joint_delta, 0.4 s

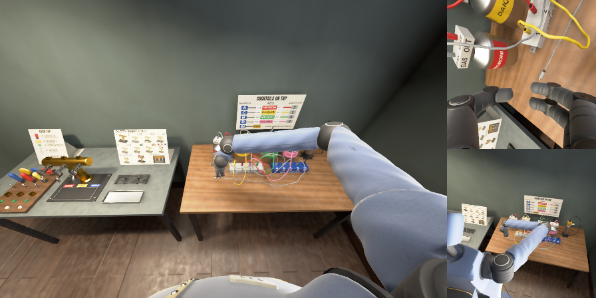R joints 72 29 -100 106 -57 -51 -36, 790 -18 185, 57 8 -82, -81 -15 -57, 28, tips 0 -26 159, 15 24 160, -15 25 160. Torso joints 931. Base. Camera 140 -12 970, 71 -5 -70, -8 -100 0

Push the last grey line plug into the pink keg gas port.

R499431515382364630661501t500499500i500500500m500500500 B500500500
